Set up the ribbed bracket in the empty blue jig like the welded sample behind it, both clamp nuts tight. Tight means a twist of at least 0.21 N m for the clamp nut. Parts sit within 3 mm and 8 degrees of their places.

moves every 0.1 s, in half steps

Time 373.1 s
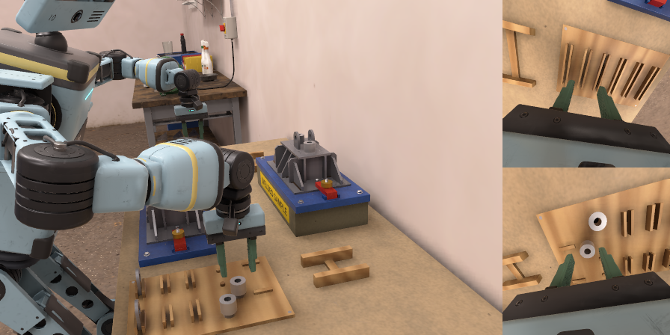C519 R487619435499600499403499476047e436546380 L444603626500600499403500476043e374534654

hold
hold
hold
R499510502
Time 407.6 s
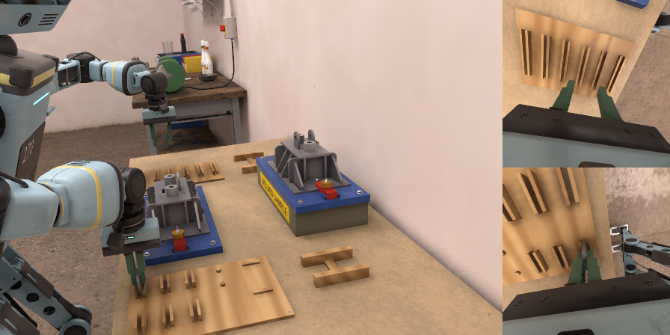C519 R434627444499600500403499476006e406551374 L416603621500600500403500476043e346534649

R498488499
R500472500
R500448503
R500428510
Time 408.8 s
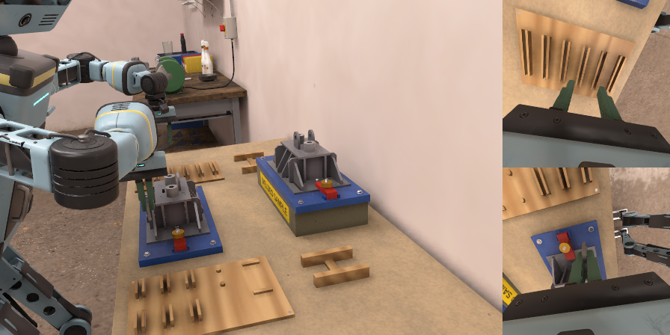C519 R434602486500600499403500476006e437550408 L416603620500600500403500476043e346534649

R501468612
R501466612
R498470613
R501472610
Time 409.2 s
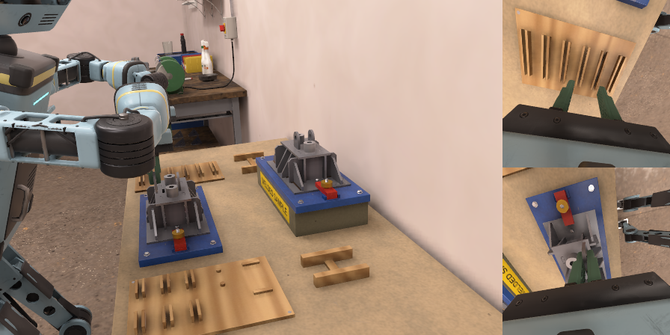C519 R434595511501600499403500476006e444548434 L416603620500600500403500476043e346534649

R501494590501498498500
R499518566
R501532534
R501532508
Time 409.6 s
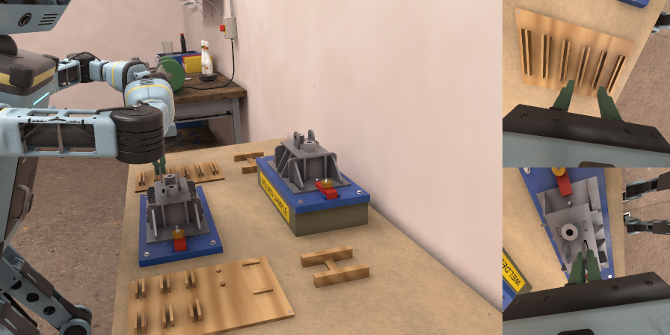C519 R434597526501600499403501475006e445549449 L416603621500600500403500476043e346534649

R501524498
R501516498
R500508500
hold
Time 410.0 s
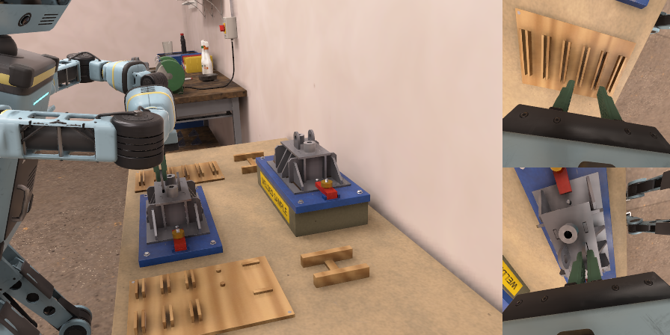C519 R434601526501600499403501475006e444551449 L416603621500600500403500476043e346534649

hold
R500504500
R500510500
R499510502
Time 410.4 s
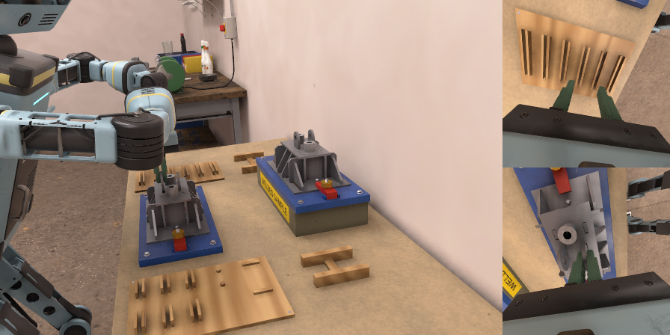C519 R434603526501600499403501475006e444552449 L416603621500600500403500476043e346534649

R499506502
R500504500
R498502499
R500502500499498502500
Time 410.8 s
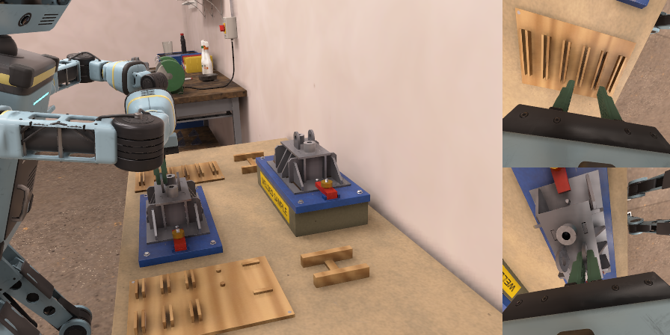C519 R433604526501600499403501475006e444552449 L416603621500600500403500476043e346534649

R504502501
R504500501500502500500
R502500501501504498500
R498500499
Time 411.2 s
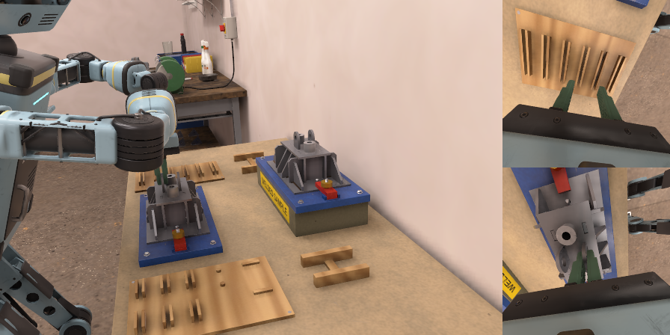C519 R434604526501600499403501476006e444553449 L416603621500600500403500476043e346534649

R494500498
hold
R499502502500496500500
R502502501
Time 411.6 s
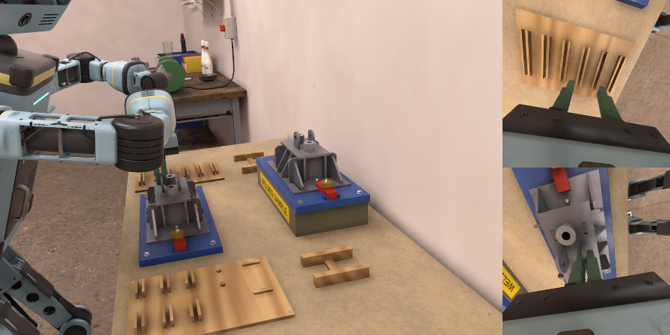C519 R433604526502600499403501474006e444553449 L416603621500600500403500476043e346534649

R504502501499500502500
R503504500
R500506500500502500500
hold
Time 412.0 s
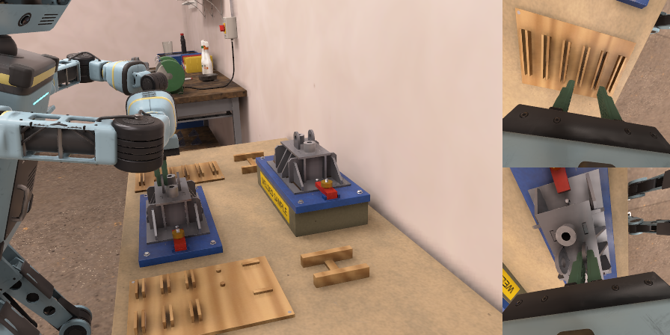C519 R434605526501600499403501475006e444553449 L416603620500600500403500476043e346534649

hold
R500504500500500500514
hold
hold
hold
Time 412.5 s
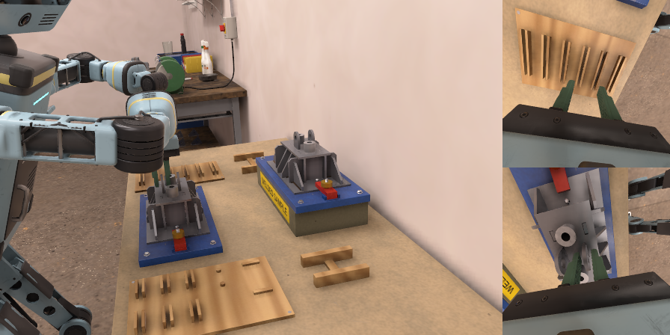C519 R434605526501600499403501475020e444553449 L416603621500600499403500476043e346534649

R498494499
R498482499
R500462500500496500504
R500444500500490500500
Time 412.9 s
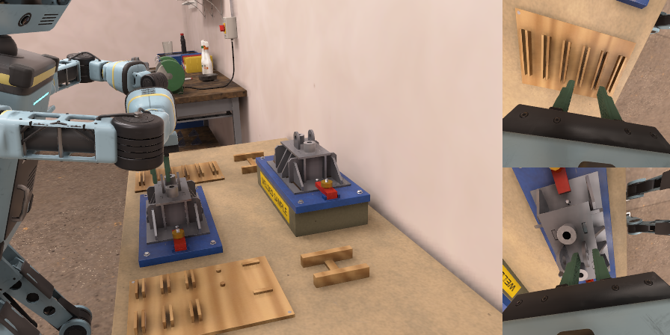C519 R434601526501600499403501474024e444551449 L416603620500600500403500476043e346534649

R496442499500476500513
R492454497500456500500
R491464495500444500513
R491466495502440501500
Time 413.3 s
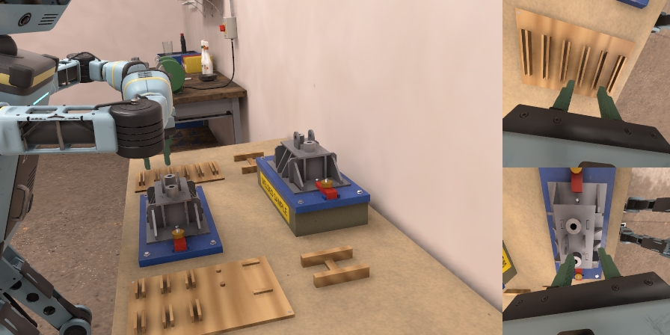C519 R432590525501600499415500447050e445545449 L416603621500600499403500476043e346534649

R490468497502440501514
R490468497500440500500
R490468497500440500513
R489468494500440500500
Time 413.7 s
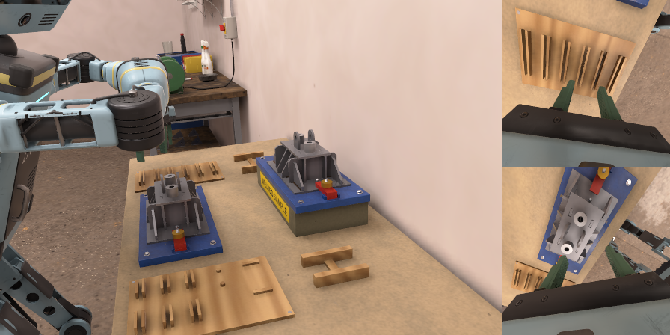C519 R430583524500600500448500415077e445541449 L416603621500600499403500476043e346534649

R489468494500440500513e501462496
R490466497502440501500e500450497
R490468497502440501513e500466497
R491470495500442500500
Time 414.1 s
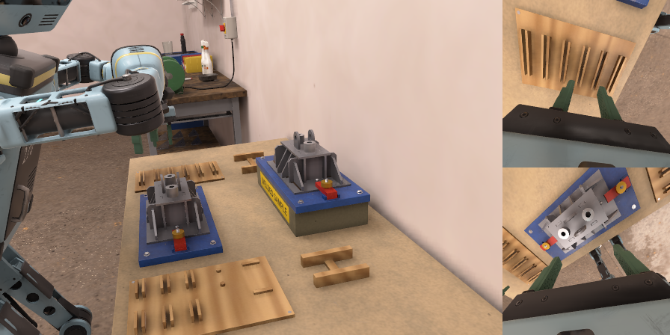C519 R428576523500600500491500400103e445534448 L416603621500600500403500476043e346534649

R492472497501448498507
R494480498500458500500e498484499
R496488499500474500500e498478496
R497494500500490500500e497474498
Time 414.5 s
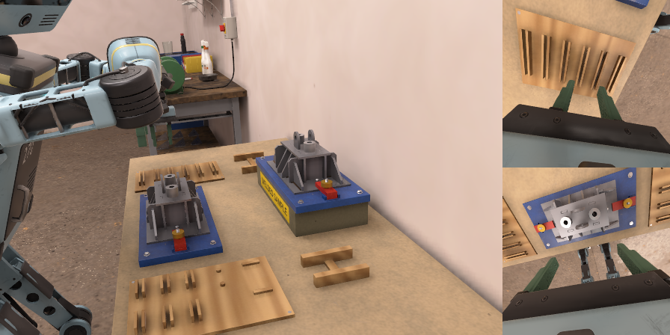C519 R426571523500600500522500403110e445530448 L416603621500600499403500476043e346534649

Re498484496
R500500500500500500500
hold
hold
